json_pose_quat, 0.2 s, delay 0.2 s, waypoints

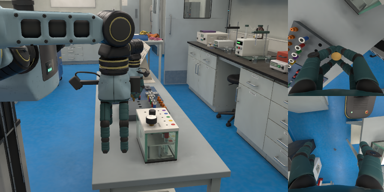R 349 -383 279, 0 0 -100, 0 100 0, 112, tips 19 -66 131, 19 66 131, -19 66 131, -19 -66 131. L 407 263 151, 0 1 -100, -73 -68 0, 0, tips 19 6 130, 19 -6 130, -19 -5 131, -19 7 131. Base. Camera 375 -918 540, 6 95 -32, 100 -7 0
{"right": {"position": [0.349, -0.383, 0.279], "rotation": [0.001, 0.000, -1.000, 0.000], "gripper": 0.112, "thumb": [0.019, -0.066, 0.131], "index": [0.019, 0.066, 0.131], "middle": [-0.019, 0.066, 0.131], "ring": [-0.019, -0.066, 0.131]}, "left": {"position": [0.407, 0.263, 0.151], "rotation": [0.003, -0.917, 0.399, 0.001], "gripper": 0.000, "thumb": [0.019, 0.006, 0.130], "index": [0.019, -0.006, 0.130], "middle": [-0.019, -0.005, 0.131], "ring": [-0.019, 0.007, 0.131]}, "base": [0.000, 0.000, 0.000]}

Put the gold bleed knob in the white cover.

{"right": {"rotation": [0.000, 0.000, -1.000, -0.001]}, "left": {"position": [0.434, 0.130, 0.179], "rotation": [-0.002, -0.997, 0.083, -0.001], "thumb": [0.019, -0.001, 0.127], "index": [0.019, 0.006, 0.125], "middle": [-0.019, 0.007, 0.125], "ring": [-0.019, -0.005, 0.125]}, "base": [0.000, -0.001, 0.000]}
